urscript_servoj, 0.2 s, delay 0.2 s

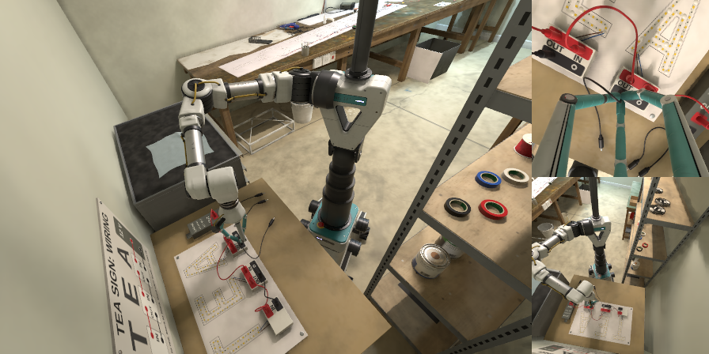R joints 108 45 -116 92 -83 72 -18, 569 -199 62, 6 0 -100, -48 -88 -3, 1, tips 0 -6 196, 6 4 197, -7 5 198. Torso joints 322. Base. Camera 860 178 835, -56 -42 -72, -50 86 -11
servoj([1.8798, 0.7865, -2.0297, 1.5991, -1.4406, 1.2491, -0.3107])
rq_move(253)
set_thumb([0.000, -0.006, 0.196])
set_index([0.006, 0.004, 0.197])
set_middle([-0.007, 0.005, 0.198])
set_torso([0.322])
set_base([0.000, 0.000, 0.0000])

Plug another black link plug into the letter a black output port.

servoj([1.8825, 0.7877, -2.0264, 1.5997, -1.4372, 1.2566, -0.3131])
rq_move(255)
set_thumb([0.000, -0.012, 0.197])
set_index([0.008, 0.005, 0.197])
set_middle([-0.008, 0.005, 0.197])
set_base([0.000, 0.000, 0.0001])
